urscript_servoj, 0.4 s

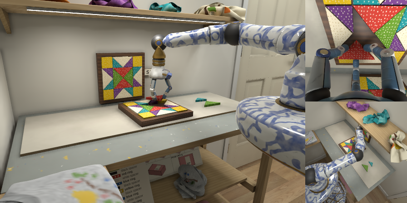R joints 14 82 78 72 -79 81 -6, 603 198 72, 1 0 -100, 47 88 0, 43, tips 0 -29 146, 26 14 146, -25 14 146. Torso joints 545. Base. Camera -238 679 339, 84 -45 -29, -47 -88 2
servoj([0.2480, 1.4258, 1.3568, 1.2592, -1.3730, 1.4117, -0.0993])
rq_move(178)
set_thumb([0.000, -0.029, 0.146])
set_index([0.026, 0.014, 0.146])
set_middle([-0.025, 0.014, 0.146])
set_torso([0.545])
set_base([0.000, 0.000, 0.0000])

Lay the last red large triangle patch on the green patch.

servoj([0.1910, 1.4541, 1.3772, 1.2691, -1.4001, 1.4208, -0.0342])
rq_move(205)
set_thumb([0.000, -0.027, 0.146])
set_index([0.021, 0.012, 0.145])
set_middle([-0.021, 0.013, 0.145])
set_torso([0.548])
set_base([0.000, 0.000, -0.0001])
